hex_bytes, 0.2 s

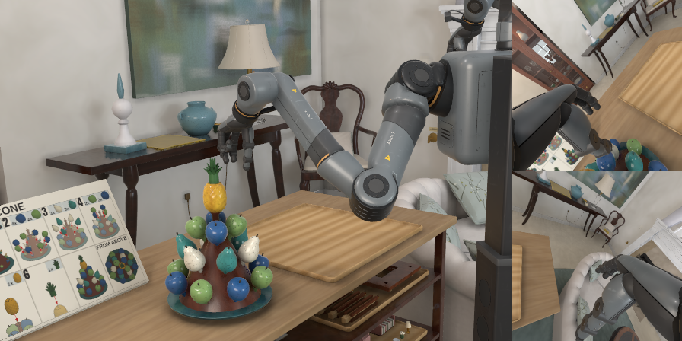R 615 139 1889, 0 100 0, -4 0 100, 96, tips 17 -13 122, 29 106 123, 6 107 125, -18 107 121. L -57 317 1477, -7 100 5, 52 7 -85, 62, tips 17 -8 123, 27 -86 125, 6 -86 125, -13 -40 67. Base. Camera 645, -1 23 97, 100 4 0

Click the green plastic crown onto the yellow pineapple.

8008008008008008000008008008008008008008008008008008008009D26F68DA81B8259725B9800800800800800800800800800800800800800800800
